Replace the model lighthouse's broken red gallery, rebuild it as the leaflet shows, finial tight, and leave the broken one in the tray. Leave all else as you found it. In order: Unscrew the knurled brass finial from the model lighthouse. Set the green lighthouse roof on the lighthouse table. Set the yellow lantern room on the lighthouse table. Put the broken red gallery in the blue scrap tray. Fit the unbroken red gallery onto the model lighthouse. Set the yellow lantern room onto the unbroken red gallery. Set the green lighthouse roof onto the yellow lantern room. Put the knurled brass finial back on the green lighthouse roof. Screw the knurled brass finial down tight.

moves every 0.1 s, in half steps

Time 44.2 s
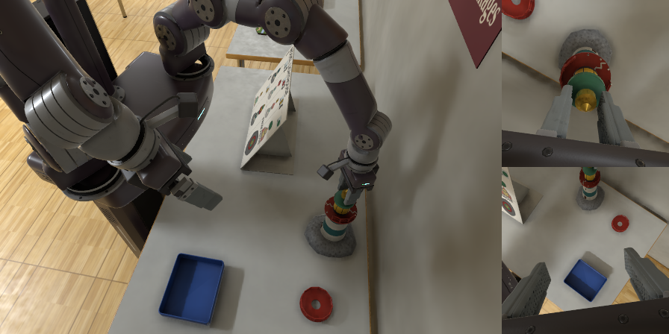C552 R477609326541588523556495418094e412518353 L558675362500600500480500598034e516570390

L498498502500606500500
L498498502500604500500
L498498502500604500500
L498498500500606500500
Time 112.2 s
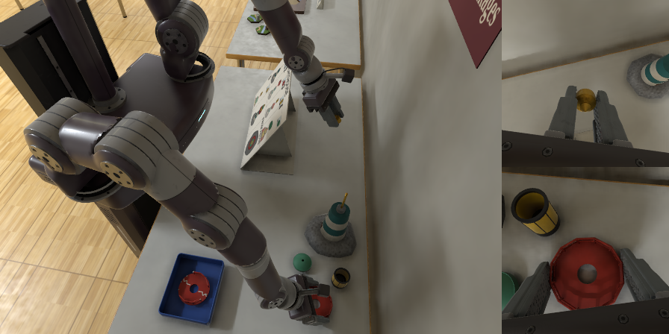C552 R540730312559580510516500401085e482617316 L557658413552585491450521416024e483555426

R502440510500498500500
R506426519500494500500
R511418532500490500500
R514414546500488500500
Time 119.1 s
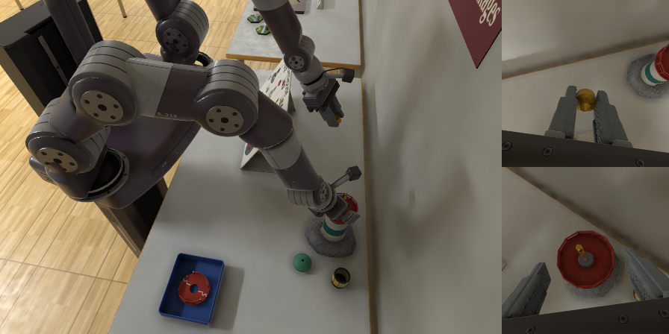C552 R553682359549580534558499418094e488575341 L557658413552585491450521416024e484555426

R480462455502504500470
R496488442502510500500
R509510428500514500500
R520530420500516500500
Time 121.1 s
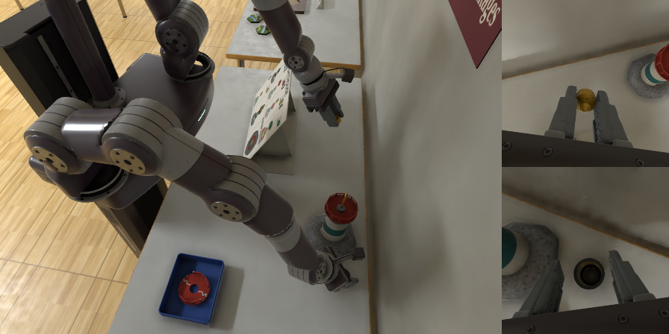C552 R558716328556579524539500408058e491610323 L557658413552585491450521416024e483555426

R498532498
R498532498
R498526500
R498518500
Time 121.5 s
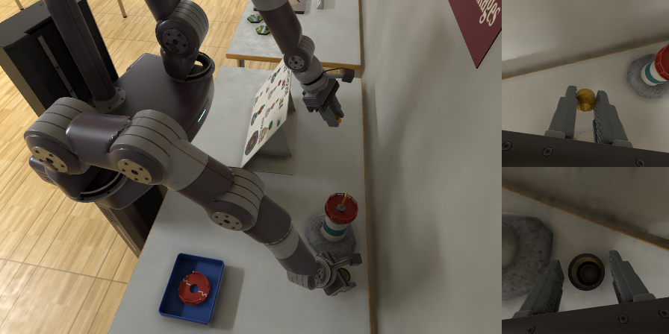C552 R558723328556579524539500408058e490617323 L557658413552585491450521416024e483555426

R498508500
hold
hold
R498498500500502498477
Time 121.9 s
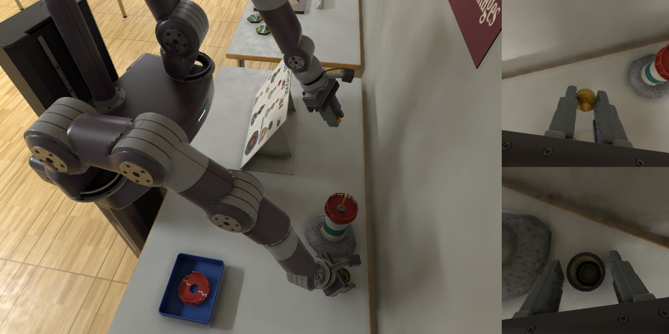C552 R558724328556579524539500408058e490619323 L557658413552585491450521416024e483555426

hold
R498498500500500500500
hold
hold
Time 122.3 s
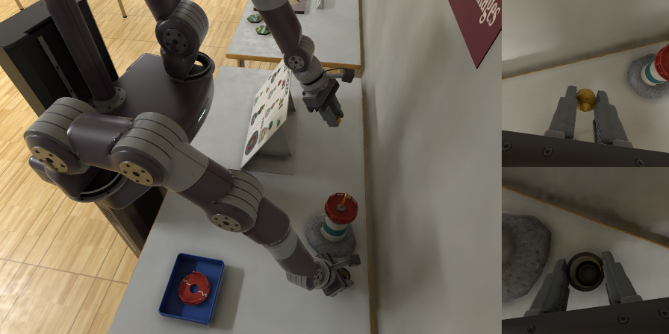C552 R558724328557579524539500408043e490619324 L557658413552585491450521416024e483555426

R496498501500500500492
hold
hold
hold
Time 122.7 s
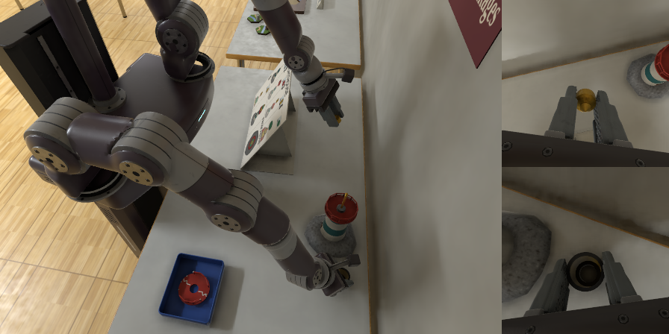C552 R558724328557579524539500408043e490619324 L557658413552585491450521416024e483555426

hold
R498478500
R498454500
R498432509500498500500
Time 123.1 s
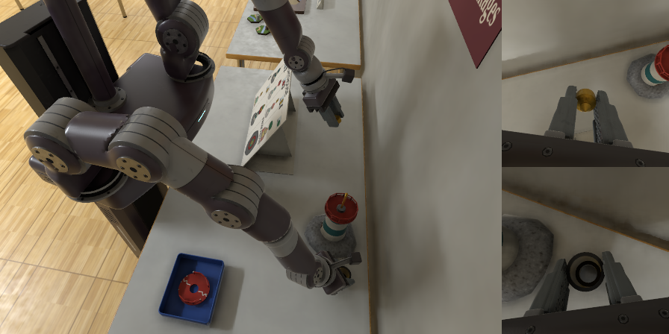C552 R558720328557579523538500408043e490614323 L557658413552585491450521416024e483555426

R497418517500496500500
R498406527500494500500
R498400537500494502500
R497398542500492502500
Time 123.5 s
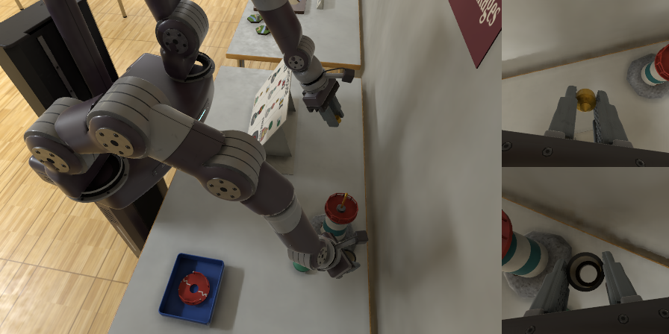C552 R558700333556579525541499409043e490594327 L557658413552585491450521416024e483555426

R497398544502492500500
R497400542502492500500
R497400544500492502500
R499404551500490502500
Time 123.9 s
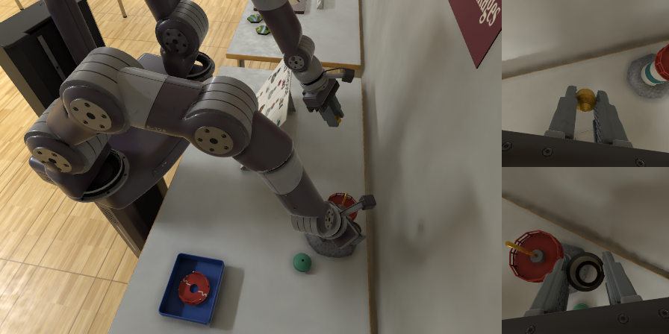C552 R558679341555579527546499411043e488574332 L557658413552585491450521416024e483555426

R499410562502488502500
R499424572502486500500
R498440578500484500500
R498462568500486500500
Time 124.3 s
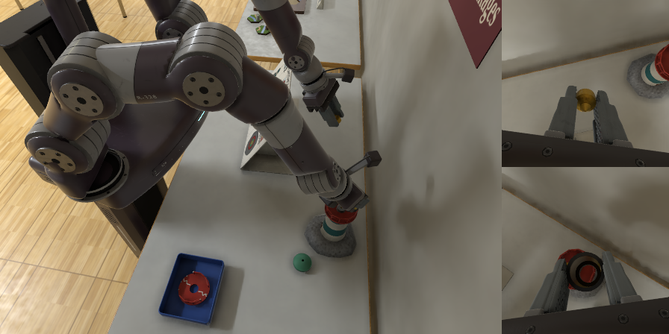C552 R558664354553579532553499415043e485561340 L557658413552585491450521416024e483555426

R499482551502490500500
R500504529502494500500
R499518513
R497516505500498500500
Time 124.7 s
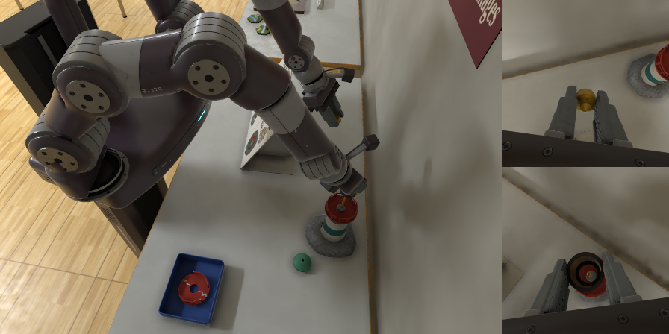C552 R558663364550579535558500419043e486562343 L557658413552585491450521416024e483555426

hold
hold
hold
R498514498
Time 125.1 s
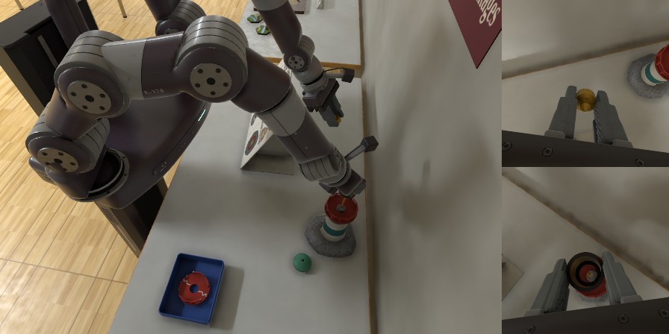C552 R558664364550579536559500419043e486562343 L557658413552585491450521416024e483555426

R498532498
R498548498
R498554498
R498552498
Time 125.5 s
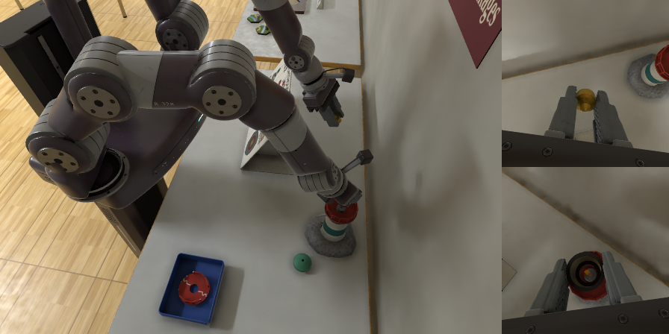C552 R558675364549579536559500419043e489570343 L557658413552585491450521416024e483555426

R498544498
R498534498
R496526499
R498512498
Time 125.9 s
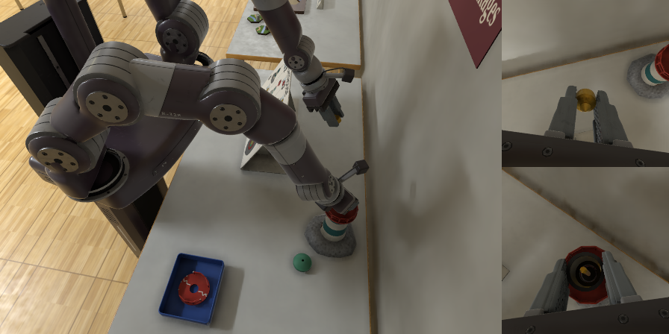C552 R558682364550579536559500419043e490578343 L557658413552585491450521416024e483555426

hold
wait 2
R498500500
R498504500
R498506500
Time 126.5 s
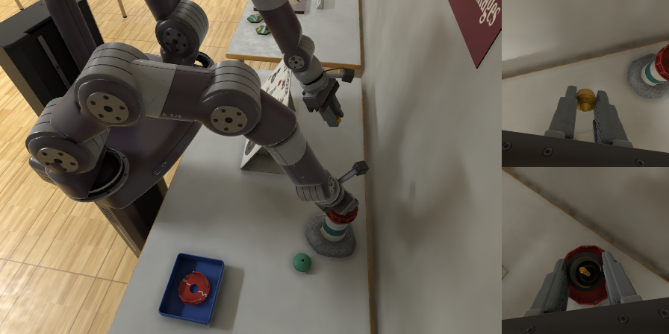C552 R558683364550579536559500419043e490579343 L557658413552585491450521416024e483555426

R498506498
R496506499
R498498498
hold
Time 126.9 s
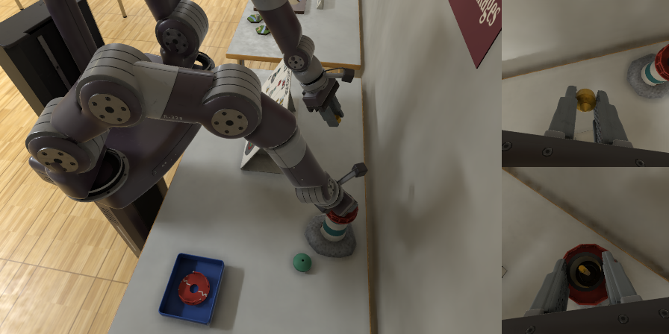C552 R558684364550579536559500419043e491580343 L557658413552585491450521416024e483555426

hold
hold
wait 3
R496498499
hold
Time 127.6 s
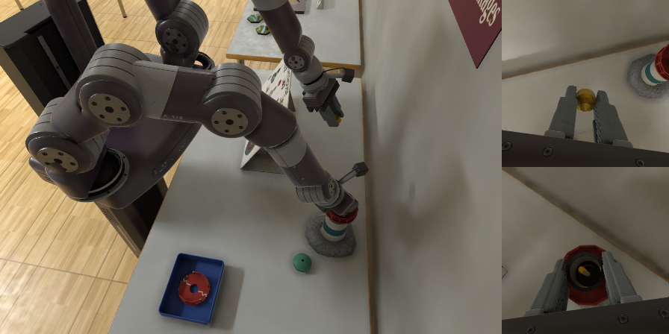C552 R558684364550579536559500419043e490580343 L557658413552585491450521416024e483555426

R496500499
hold
hold
hold
R498500500
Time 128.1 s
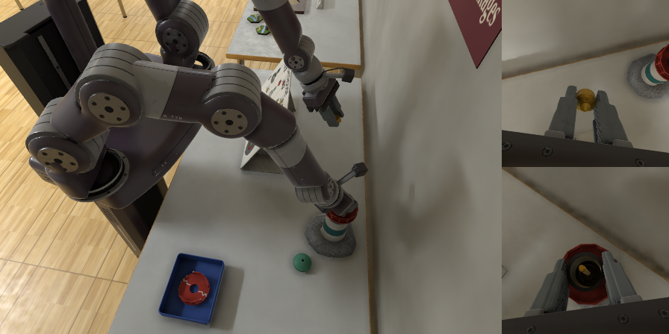C552 R558684364550579536559500419043e490580343 L557658413552585491450521416024e483555426

R498506500
R498508498
R498508498
R498506498
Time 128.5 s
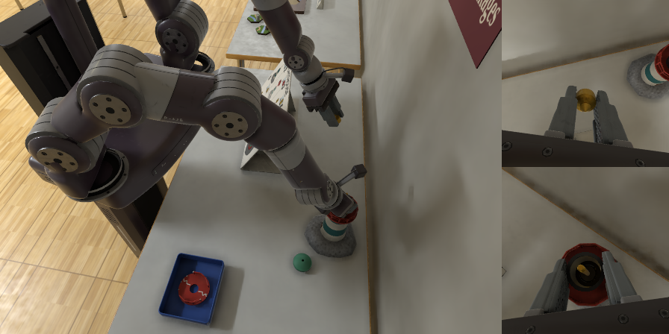C552 R558685364550579536559500419043e491581343 L557658413552585491450521416024e483555426

R498498498500500500500
hold
R498498500
hold
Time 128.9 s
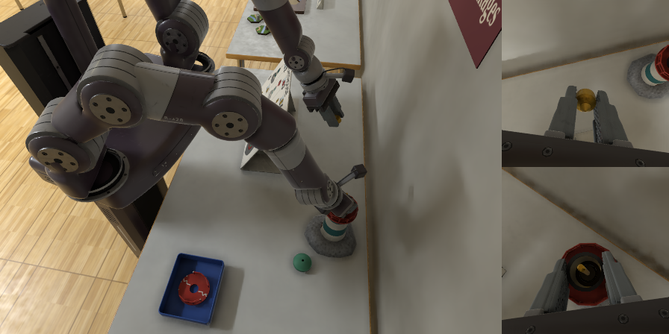C552 R558685364550579536559500419043e491581343 L557658413552585491450521416024e484555426

hold
hold
R498498500500500500515
hold
hold
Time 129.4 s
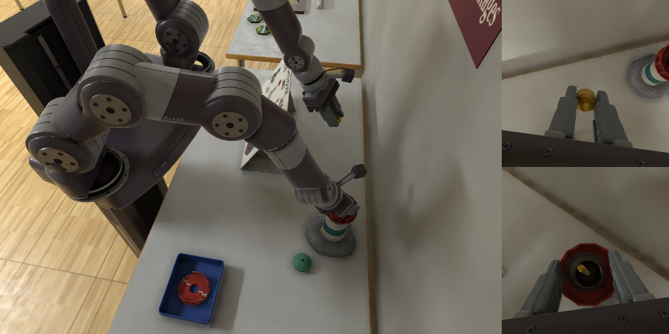C552 R558686364550579536559500419058e491581343 L557658413552585491450521416024e483555426

hold
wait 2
R488482492
R479464486
R467450480
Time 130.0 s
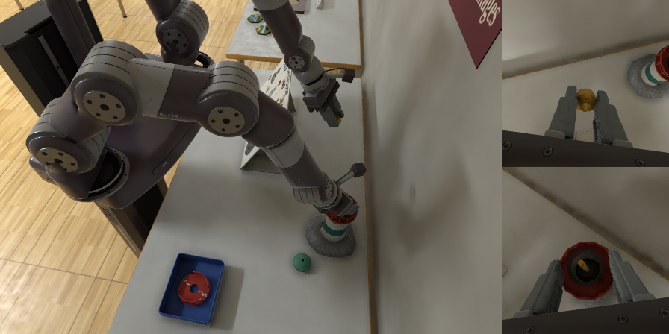C552 R557683363550579536558500419058e489577342 L557658413552585491450521416024e484555426

R462446475
R459462472
R462488473500498502516
R465522471500496502500
